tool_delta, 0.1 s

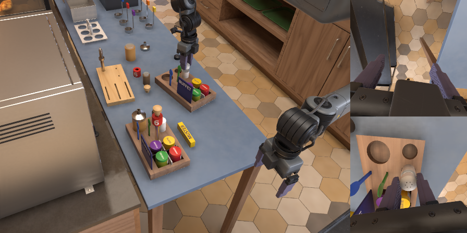R 88 752 1074, 0 100 0, 58 0 82, 33. L 299 672 440, 0 100 0, -38 0 92, 94. Base. Camera 851, 4 71 70, 100 -5 0

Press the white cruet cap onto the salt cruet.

R500499501500500500467 L500500500 B500500500
